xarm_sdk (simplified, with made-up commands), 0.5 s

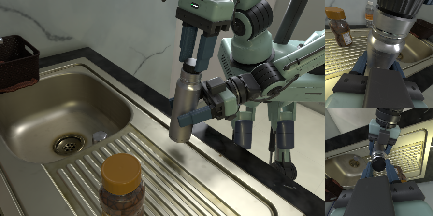R 282 -420 1018, 1 -5 -100, 84 55 -2, 37. L 286 -437 889, 18 -94 -30, -98 -19 0, 59. Camera 740 -529 1235, -80 9 -59, 7 100 7
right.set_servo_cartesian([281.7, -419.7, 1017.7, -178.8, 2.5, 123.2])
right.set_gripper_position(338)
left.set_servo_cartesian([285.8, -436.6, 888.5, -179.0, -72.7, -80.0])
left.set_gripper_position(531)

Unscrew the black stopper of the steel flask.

right.set_servo_cartesian([282.6, -419.6, 1025.0, -178.2, 2.2, 150.9])
right.set_gripper_position(249)
left.set_servo_cartesian([285.3, -436.4, 889.5, -180.4, -72.7, -78.8])
left.set_gripper_position(449)
